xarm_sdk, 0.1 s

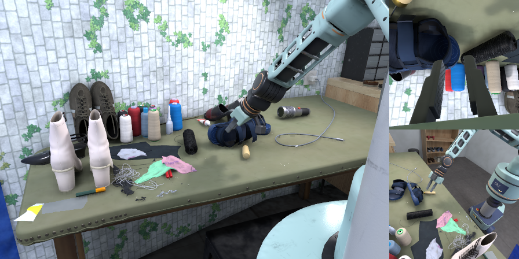R 752 -182 87, 62 18 -77, -43 89 -13, 22. Camera -83 272 450, 87 -34 -36, -36 -93 1
arm.set_servo_cartesian([752.0, -182.1, 87.0, -170.1, 39.0, -148.0])
arm.set_gripper_position(239)

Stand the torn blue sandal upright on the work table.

arm.set_servo_cartesian([758.6, -183.1, 80.4, -170.1, 38.9, -148.5])
